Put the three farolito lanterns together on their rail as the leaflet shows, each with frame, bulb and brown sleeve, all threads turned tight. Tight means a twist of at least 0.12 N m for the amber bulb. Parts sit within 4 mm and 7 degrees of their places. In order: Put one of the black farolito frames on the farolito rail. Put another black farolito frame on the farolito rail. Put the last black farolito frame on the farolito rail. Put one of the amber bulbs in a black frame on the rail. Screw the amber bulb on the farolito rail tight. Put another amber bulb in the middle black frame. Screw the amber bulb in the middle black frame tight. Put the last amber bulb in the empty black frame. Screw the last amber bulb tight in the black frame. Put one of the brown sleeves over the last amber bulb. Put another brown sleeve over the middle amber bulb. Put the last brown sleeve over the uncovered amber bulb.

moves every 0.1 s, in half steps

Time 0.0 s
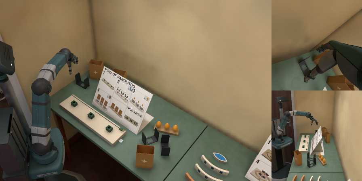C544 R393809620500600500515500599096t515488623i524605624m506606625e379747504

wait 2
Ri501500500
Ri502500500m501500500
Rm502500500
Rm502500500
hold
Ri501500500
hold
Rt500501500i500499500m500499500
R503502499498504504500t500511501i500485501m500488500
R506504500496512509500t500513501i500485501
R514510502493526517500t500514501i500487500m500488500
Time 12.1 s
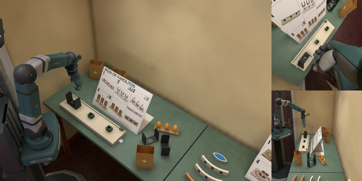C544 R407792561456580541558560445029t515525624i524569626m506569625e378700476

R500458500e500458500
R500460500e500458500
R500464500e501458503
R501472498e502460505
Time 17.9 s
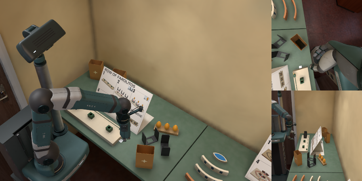C544 R492783465499580560502560420029t515525624i524569626m506569625e413688426

B500500574
B500500578
B500500581
B500500584
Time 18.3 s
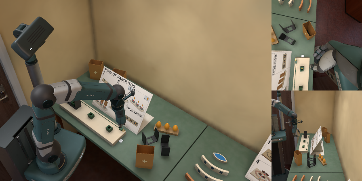C544 R482783487486580558519560423029t515525624i524569626m506569625e413688432

B500500586
R498500500 B500500586
B500500587
B500500587
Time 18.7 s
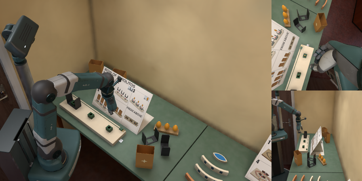C544 R467783506473580554536560429029t515525624i524569626m506569625e412688438

B500500585
B500500582
B500500580
B500500577
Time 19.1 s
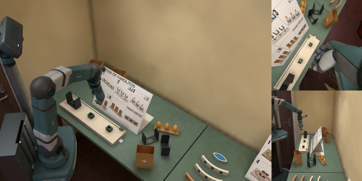C544 R443783524460580545554560441029t515525624i524569626m506569625e409688443

B500500572
B500500567
B500500561
R503498499 B500500555
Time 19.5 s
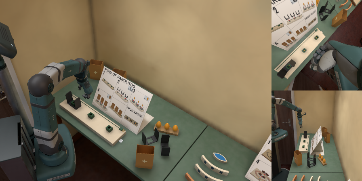C544 R423783533452580536564560453029t515525624i524569626m506569625e406688447

B500500548
B500500542
B500500534
B500500526
